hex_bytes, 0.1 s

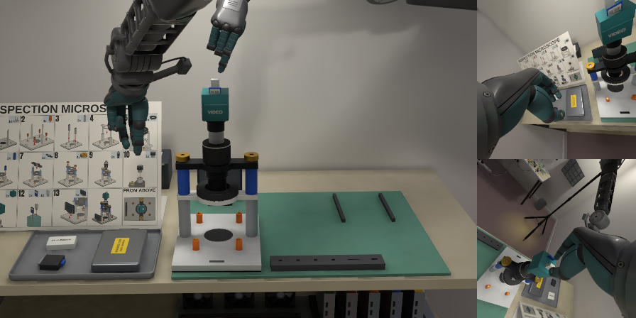R -33 303 1369, -27 96 -1, -8 -3 -100, 10, tips 15 29 124, 15 65 125, 7 44 70, -10 40 65. L -195 411 1191, 1 100 0, 43 -1 -90, 26, tips 15 -26 124, 24 -67 125, 6 -67 125, -10 -40 66. Base. Camera 701, 0 35 94, 100 1 0

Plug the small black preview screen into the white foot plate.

8447807ED82A8128DFE738008008008008008008008008008008008008047F6801800800800B8D8008008008007F3800800800800800800800800800800
